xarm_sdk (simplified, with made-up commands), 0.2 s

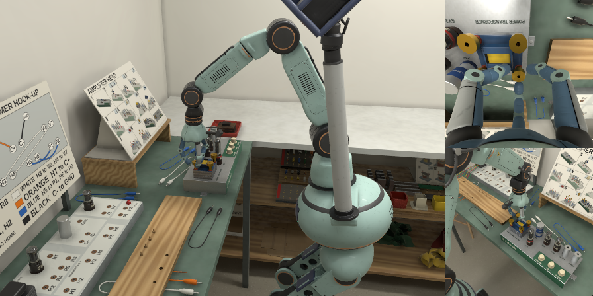R 417 101 977, 1 1 -100, 41 91 1, 33, tips 0 -25 146, 21 11 146, -21 12 147. Base. Camera -87 1375 1668, 27 -86 -42, -96 -29 -1
arm.set_servo_cartesian([417.3, 101.3, 976.7, 179.6, 0.2, 156.0])
arm.set_gripper_position(198)
arm.move_thumb(0.0, -25.1, 146.1)
arm.move_index(20.9, 11.4, 146.1)
arm.move_middle(-21.5, 12.3, 146.6)
base.move(0.0, 0.0, 0.0)

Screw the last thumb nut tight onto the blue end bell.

arm.set_servo_cartesian([417.7, 100.9, 976.6, 179.6, 0.1, 155.9])
arm.set_gripper_position(203)
arm.move_thumb(0.0, -25.3, 146.2)
arm.move_index(21.9, 12.4, 146.1)
arm.move_middle(-22.2, 12.5, 146.6)
base.move(-0.1, 0.0, 0.0)
